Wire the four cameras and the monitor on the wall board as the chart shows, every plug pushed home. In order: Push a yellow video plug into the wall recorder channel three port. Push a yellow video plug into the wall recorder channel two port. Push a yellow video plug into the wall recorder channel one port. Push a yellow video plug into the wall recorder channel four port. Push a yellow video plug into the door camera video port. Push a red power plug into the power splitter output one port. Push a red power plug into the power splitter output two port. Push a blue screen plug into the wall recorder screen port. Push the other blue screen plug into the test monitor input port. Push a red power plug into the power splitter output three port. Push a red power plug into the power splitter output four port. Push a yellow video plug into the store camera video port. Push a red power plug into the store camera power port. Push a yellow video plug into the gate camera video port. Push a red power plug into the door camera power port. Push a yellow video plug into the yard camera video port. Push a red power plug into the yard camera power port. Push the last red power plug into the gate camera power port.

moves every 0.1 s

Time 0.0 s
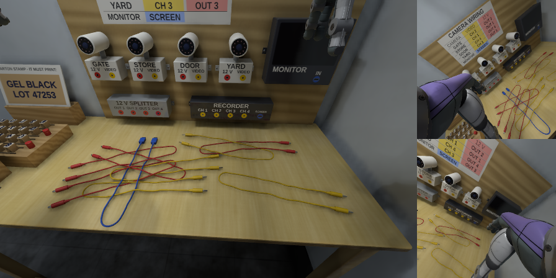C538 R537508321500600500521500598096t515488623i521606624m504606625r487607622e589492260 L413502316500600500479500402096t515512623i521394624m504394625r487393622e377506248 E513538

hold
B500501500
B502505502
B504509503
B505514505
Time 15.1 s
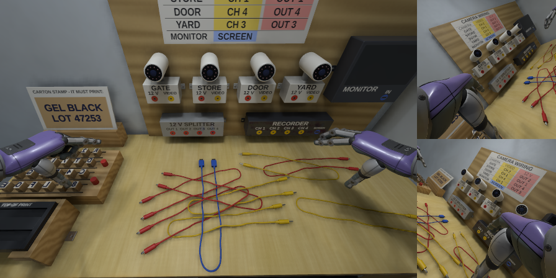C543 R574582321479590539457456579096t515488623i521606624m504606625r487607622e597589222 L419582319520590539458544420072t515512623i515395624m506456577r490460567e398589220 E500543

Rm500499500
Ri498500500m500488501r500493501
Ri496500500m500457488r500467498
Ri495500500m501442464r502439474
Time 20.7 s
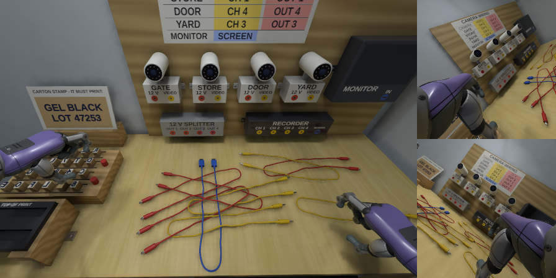C543 R572600290490584553483446582034t516512614i516579611m506543574r490540566e564590176 L419582319520590539458544420033t516489615i516425608m506457575r490459566e398589221 E500543

R498522464503509501500t501511493i501491497e482456450 Lt501489491i501504500
R499515475502506501500t500506497i500497498e494465469 Lt500495499i501503499m500500499
R500508488501503501500t501517495i502486494m500500497r500500498e500481485 Lt501486497i503516494m500500497r500500498
Rt500502499i500499500m500501500r500499500e501494495 Lt501497499i500501500m500499500r500501500
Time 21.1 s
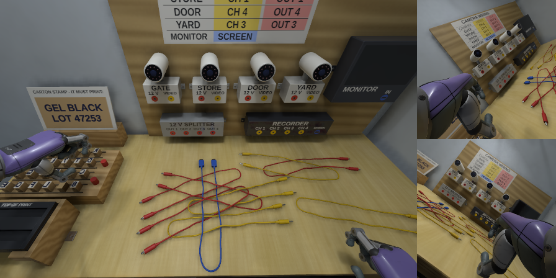C543 R572607278494582557492443581018t516523606i517569606m506543574r490541566e559575161 L419582319520590539458544420019t516478608i518432606m506457574r490459566e398589221 E500543

R500501500m500500501 Lt501499499m500500501
Rt500496501i499503502r500500501 Lt500503500i499496502r500500501
Rt500499501i499502501 Lt500501500i499497501
B500497498
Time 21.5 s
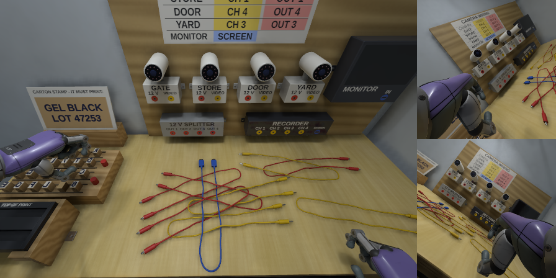C543 R572607278494582557492443582017t517524606i517569607m506543575r490540566e559575161 L419582319520590539458544420018t517477606i517432607m506457574r490460566e398589221 E500543

B501492493
B501487488
B501482484
B501478480
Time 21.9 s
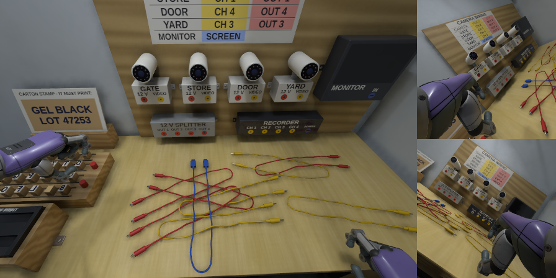C543 R572607278494582557492443582018t517524606i517570608m506543575r490540566e559575161 L419582319520590539458544420018t517476606i517430608m506457574r490460566e398589220 E500543

B502474476
B502470473
B502468471
B502465468
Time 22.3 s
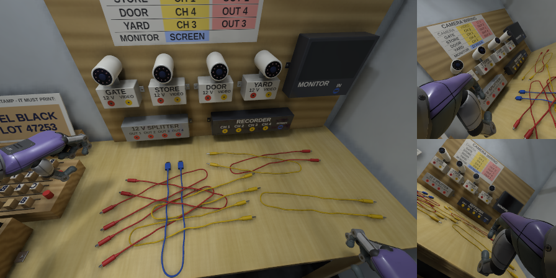C543 R572607278494582557492443582018t517524606i517570608m506543575r490540566e560575160 L419582319520590539458544420018t517476606i517430608m506457574r490460566e400589222 E500543

B502464467
B502464467
L500500500 B502464466
B501465468
